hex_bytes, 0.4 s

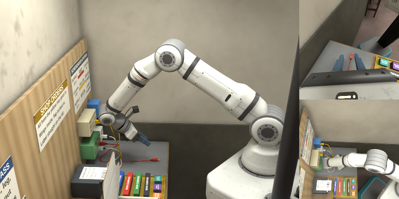R -27 746 1229, 67 70 25, 35 0 -94, 34. Camera 856, -1 41 91, 100 1 0

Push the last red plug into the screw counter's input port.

77682A91D6CE852938B12
